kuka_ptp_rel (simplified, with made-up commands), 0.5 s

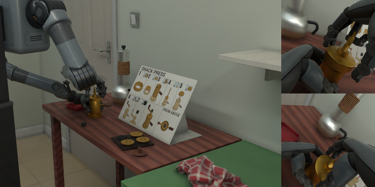R joints -3 42 -56 125 -15 -71 68, 389 -109 106, 0 0 -100, 100 0 0, 77, tips 17 0 124, 28 94 125, 6 94 125, -13 40 66. L joints 4 25 -60 93 46 -6 42, 389 -109 42, -18 -86 -47, -98 21 -1, 49, tips 18 -13 124, 26 -78 125, 6 -79 124, -14 -42 56. Torso joints 778. Base. Camera -830 -1445 616, 74 62 -27, 65 -76 0

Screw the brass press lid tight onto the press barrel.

R: PTP_REL {A1 1.21, A2 2.79, A3 3.75, A4 9.03, A5 6.05, A6 -6.03, A7 -5.62}
R: GRIP(77.0)
L: PTP_REL {A1 -0.02, A2 -0.15, A3 0.07, A4 -0.09, A5 -0.10, A6 -0.11, A7 0.00}
L: GRIP(56.0)
L: SET_thumb({thumb_x -3.8, thumb_y 37.1, thumb_z 7.1})
L: SET_index({index_x 0.1, index_y -18.8, index_z 3.0})
L: SET_middle({middle_x 1.0, middle_y -18.8, middle_z 4.2})
